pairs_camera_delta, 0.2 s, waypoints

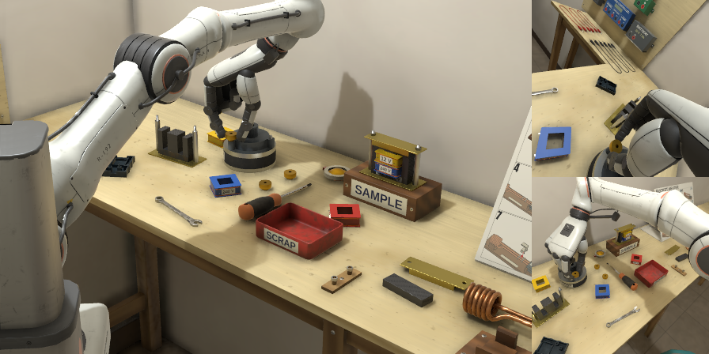R -72 -97 1846, -1 90 43, -94 -15 31, 11, tips 22 44 176, 22 89 179, 10 64 89, -15 61 80, -31 59 72. Base. Camera 799, 1 -90 -43

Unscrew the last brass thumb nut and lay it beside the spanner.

position x=+1 y=-2 z=-1 rotation rx=+0.5 ry=+14.0 rz=+6.4 grip=+2 thumb thumb_x=+1 thumb_y=-1 thumb_z=+0 index index_x=-1 index_y=+2 index_z=+0 middle middle_x=+0 middle_y=+0 middle_z=+1 ring ring_x=+0 ring_y=+0 ring_z=+0 little little_x=+1 little_y=-1 little_z=+0 | base forward=+0 left=+0 turn_left=+0.0
